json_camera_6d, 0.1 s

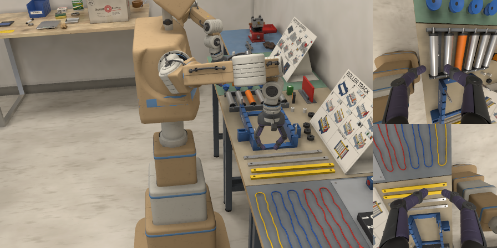R 300 80 1441, 5 86 50, -99 0 11, 27, tips 0 -22 146, 0 21 147. L 204 -218 2083, 32 80 50, 94 -32 -9, 37, tips 0 27 146, 0 -27 146. Base. Camera 995, -5 -86 -50
{"right": {"position": [0.300, 0.080, 1.441], "rotation": [-0.097, 0.506, -0.857, -0.994, -0.002, 0.111], "gripper": 0.027, "thumb": [0.000, -0.022, 0.146], "index": [0.000, 0.021, 0.147]}, "left": {"position": [0.204, -0.218, 2.083], "rotation": [-0.092, -0.501, 0.860, 0.944, -0.320, -0.085], "gripper": 0.037, "thumb": [0.000, 0.027, 0.146], "index": [0.000, -0.027, 0.146]}, "base": [0.000, 0.000, 0.000]}

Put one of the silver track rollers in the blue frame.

{"right": {"position": [0.300, 0.080, 1.442], "rotation": [-0.097, 0.506, -0.857, -0.994, -0.002, 0.111], "gripper": 0.027, "thumb": [0.000, -0.022, 0.146], "index": [0.000, 0.022, 0.147]}, "left": {"position": [0.204, -0.218, 2.083], "rotation": [-0.092, -0.501, 0.860, 0.943, -0.321, -0.086], "gripper": 0.038, "thumb": [0.000, 0.027, 0.146], "index": [0.000, -0.027, 0.147]}, "base": [0.012, 0.004, -0.015]}
